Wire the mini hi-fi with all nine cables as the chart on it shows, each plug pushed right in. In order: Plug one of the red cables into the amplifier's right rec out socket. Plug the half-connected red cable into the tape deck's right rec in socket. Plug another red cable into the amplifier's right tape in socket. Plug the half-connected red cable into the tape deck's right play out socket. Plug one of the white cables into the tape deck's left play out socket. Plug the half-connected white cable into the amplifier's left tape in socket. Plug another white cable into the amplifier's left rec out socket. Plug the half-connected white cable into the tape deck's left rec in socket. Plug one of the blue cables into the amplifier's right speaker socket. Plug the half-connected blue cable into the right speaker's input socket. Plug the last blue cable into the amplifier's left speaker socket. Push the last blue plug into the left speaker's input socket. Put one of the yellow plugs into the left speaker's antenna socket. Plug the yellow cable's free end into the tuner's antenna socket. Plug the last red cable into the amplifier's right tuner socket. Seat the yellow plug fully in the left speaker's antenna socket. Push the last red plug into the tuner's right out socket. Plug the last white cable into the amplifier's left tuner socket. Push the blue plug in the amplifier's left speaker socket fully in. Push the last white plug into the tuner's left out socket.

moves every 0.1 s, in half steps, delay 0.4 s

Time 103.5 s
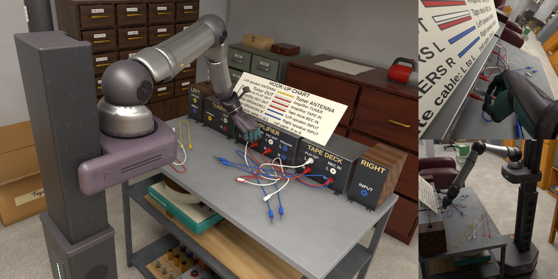C528 R559656562521596519569500427000t517537606i519553608m507543572r490540564l478539558e508543513

R523494522i507473475m500500497l500500498
Rt506523483i507474475m500500497r500501497l500500498
Ri507474477l500501498
Rm500501498
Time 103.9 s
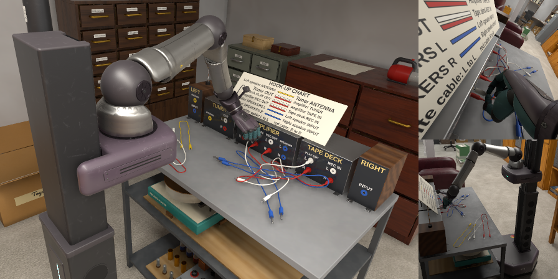C528 R559656562520596518569500427000t517538606i519554609m507543568r490540561l479540555e508544513

Rr499501499l500501499
Rm500501499l500501499
Rr500502499
R513496515
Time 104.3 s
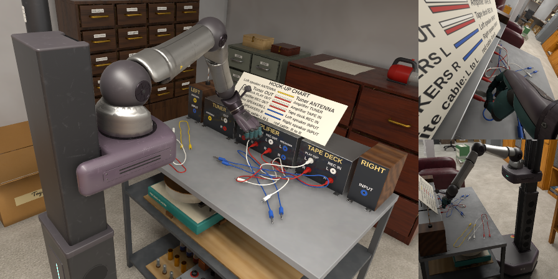C528 R560655563520596519568500427000t517543603i519552608m507543564r490541557l479540552e509545513

R507496507t504515489i505481484m500500502r500500502l500499501e493498504
R501498499t502500499i501498496m500499504r500499503l500499503
R500498497t501487503i499512500m499499509r500498508l501497506
Rt501485504i498514500m499499505r500499505l501498507
R500498494t500486505i498514501m500500503
R494498492t500493501i499505500m500500502r500500502
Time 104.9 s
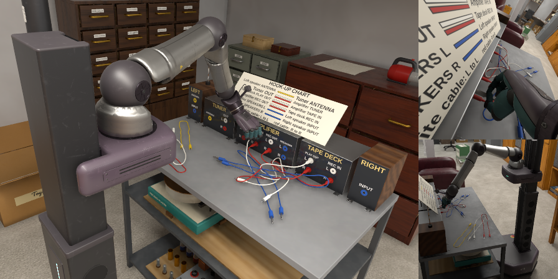C528 R560655563520596519568500427000t517543604i519552608m507545563r490543556l478541551e509545513

R494490492t500498499m500500504
R494484492500498500500t500500499i500498500r500500502
R491468480500490497500
R485456464501480493500r500499501
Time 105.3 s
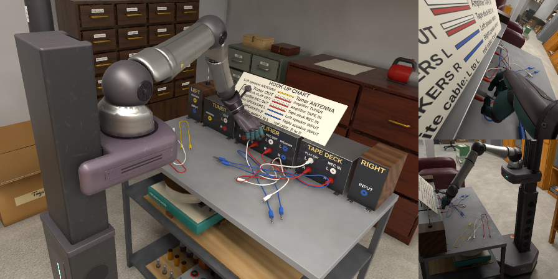C528 R560656564520596520569500427010t517530607i517566607m506543570r490541563l479539558e508544513

R480454440502462489500
R473462420505446486500
R473476415507440484500e443414488
R475490416508440486500e436438501
